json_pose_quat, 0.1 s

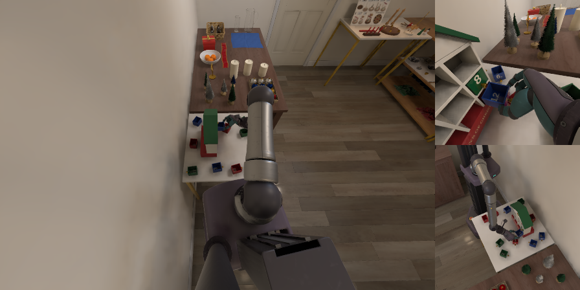R 640 -29 88, 4 70 -71, 100 -7 -1, 29, tips 14 16 124, 15 75 125, 6 45 62, -10 43 56, -22 42 51. Base. Camera 9 140 935, 49 -9 -87, -19 -98 0
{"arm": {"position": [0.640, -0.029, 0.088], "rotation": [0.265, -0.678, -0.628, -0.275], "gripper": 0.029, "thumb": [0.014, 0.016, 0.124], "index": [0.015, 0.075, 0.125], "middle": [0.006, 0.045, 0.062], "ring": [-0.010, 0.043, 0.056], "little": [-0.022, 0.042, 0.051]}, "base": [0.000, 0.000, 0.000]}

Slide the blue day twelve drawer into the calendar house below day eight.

{"arm": {"position": [0.638, -0.007, 0.094], "rotation": [0.228, -0.712, -0.611, -0.261], "gripper": 0.014, "thumb": [0.018, 0.034, 0.121], "index": [0.017, 0.058, 0.122], "ring": [-0.010, 0.042, 0.057]}}
